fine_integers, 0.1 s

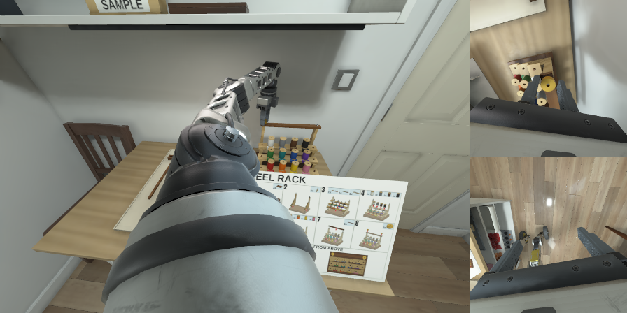R 386 -315 264, 0 0 -100, 0 -100 0, 110. L 308 729 236, 0 0 -100, 66 75 0, 36. Base. Head 80 39. Camera 55 84 569, 13 77 -63, 98 -17 0
38644,-31453,26435,31416,-23,-1,11000,30787,72942,23602,11130,29371,9,3577,0,0,0,13970,6809

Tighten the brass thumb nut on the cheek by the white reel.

38636,-31455,26436,31416,-23,0,11000,30788,72942,23602,4238,31124,11,3576,5,-3,-1,13948,6807
